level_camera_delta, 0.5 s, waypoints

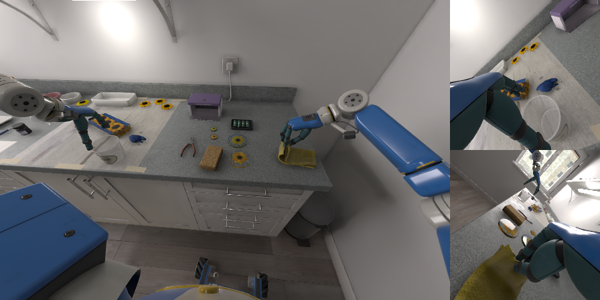R 235 388 424, -23 97 5, -95 -24 18, 0, tips 16 35 124, 22 48 125, 4 46 125. L -447 339 409, 0 100 0, 11 0 -99, 96, tips 15 12 123, 21 -106 124, 4 -106 125. Base. Head 12 45. Camera 461, 0 71 70, 100 0 0

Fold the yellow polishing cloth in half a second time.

R521495496502500511500t505539480i496474484m502487492 L500500500t500500501i500500500m500499500 B500500500
